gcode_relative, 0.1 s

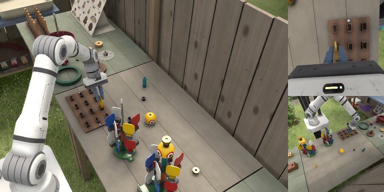R 488 345 933, -1 -35 -94, -100 2 0, 15. Base. Camera 98 -665 1939, 40 61 -68, 84 -54 1

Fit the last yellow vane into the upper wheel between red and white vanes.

G91 G1 X0.0 Y-0.5 Z-0.6
